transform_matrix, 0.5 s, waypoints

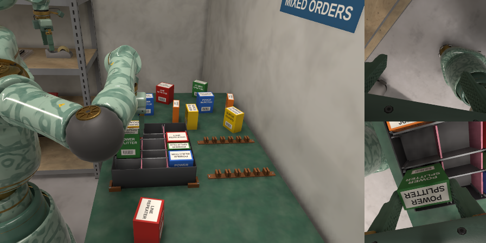R 365 -303 142, 0 0 -100, 87 -50 0, 69. L 339 461 232, 0 0 -100, 0 -100 0, 110. Base. Camera 88 -908 558, 54 68 -49, 80 -60 5
right matrix: 0.499 0.866 -0.001 0.365 0.866 -0.499 -0.004 -0.303 -0.004 0.001 -1.000 0.142; gripper: 0.069
left matrix: 1.000 0.001 0.000 0.339 0.001 -1.000 0.001 0.461 0.000 -0.001 -1.000 0.232; gripper: 0.110
base: 0.000 0.000 0.000

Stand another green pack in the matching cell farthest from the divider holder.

right matrix: 0.499 0.866 0.005 0.365 0.866 -0.499 -0.001 -0.303 0.001 0.005 -1.000 0.099; gripper: 0.064
